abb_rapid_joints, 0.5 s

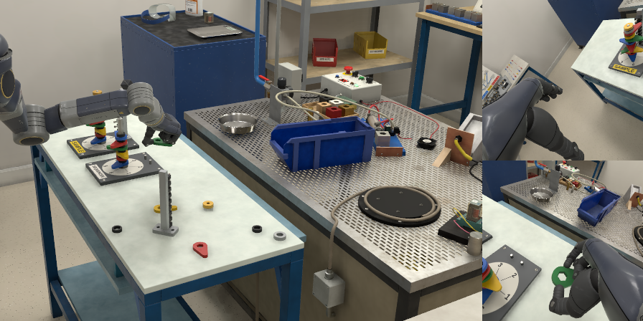R joints 10 52 74 90 -11 -84 -28, 443 -551 132, 31 25 -92, 62 -78 0, 19, tips 17 23 107, 17 69 108, 6 44 63, -10 41 57, -22 41 51. L joints 7 105 -81 89 -112 94 -100, 492 -50 342, 0 0 -100, -100 0 0, 96, tips 15 12 123, 21 -106 124, 4 -106 125, -13 -107 122, -28 -104 102. Torso joints 648. Base. Camera -1335 -691 886, 91 -5 -41, -5 -100 2
T_ROB_R: MoveAbsJ [9.9,51.5,74.4,90.5,-11.4,-84.1,-28.3], vmax, fine, tool0;
T_ROB_R: g_MoveTo 19.3;
T_ROB_R: Set_thumb [17.4,22.6,106.8];
T_ROB_R: Set_index [16.9,69.3,107.9];
T_ROB_R: Set_middle [6.4,44.4,63.2];
T_ROB_R: Set_ring [-9.8,40.7,57.3];
T_ROB_R: Set_little [-21.8,41.1,51.4];
T_ROB_L: MoveAbsJ [6.6,105.3,-80.8,88.7,-111.6,94.2,-99.8], vmax, fine, tool0;
T_ROB_L: g_MoveTo 96.0;
T_ROB_L: Set_thumb [15.0,12.0,123.1];
T_ROB_L: Set_index [21.1,-105.6,124.2];
T_ROB_L: Set_middle [4.0,-106.2,125.3];
T_ROB_L: Set_ring [-12.6,-106.9,121.5];
T_ROB_L: Set_little [-28.2,-104.4,102.2];
Set_torso [647.7];
Set_base [0.0,0.0,0.0];

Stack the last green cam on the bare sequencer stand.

T_ROB_R: MoveAbsJ [-15.8,56.7,72.4,99.1,-37.7,-71.3,7.9], vmax, fine, tool0;
T_ROB_R: g_MoveTo 4.7;
T_ROB_R: Set_thumb [17.3,28.4,104.6];
T_ROB_R: Set_index [18.2,61.4,104.7];
T_ROB_R: Set_middle [6.4,45.5,62.2];
T_ROB_R: Set_ring [-9.8,42.1,56.0];
T_ROB_R: Set_little [-21.4,41.0,51.2];
T_ROB_L: MoveAbsJ [6.6,105.2,-80.9,88.8,-111.7,94.2,-99.7], vmax, fine, tool0;
Set_torso [648.6];
Set_base [0.0,0.2,0.0];
